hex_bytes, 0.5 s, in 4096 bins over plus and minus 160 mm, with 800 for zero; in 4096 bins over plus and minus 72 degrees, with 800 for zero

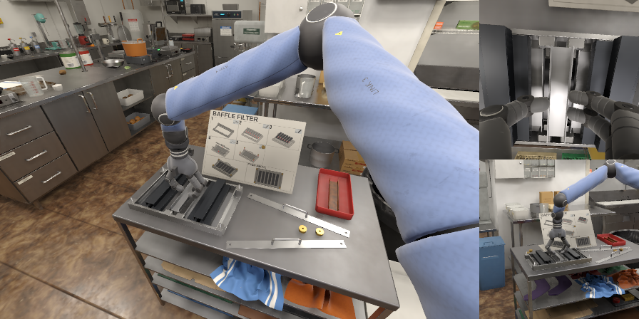R -206 584 593, 0 100 -1, 95 0 -32, 28, tips 0 -27 159, 15 24 160, -15 24 160. Head -9 35. Camera 634, 0 58 81, 100 0 0

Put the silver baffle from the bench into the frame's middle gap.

7FF7FF8F8800800800EA2800800800800800800800800800800800
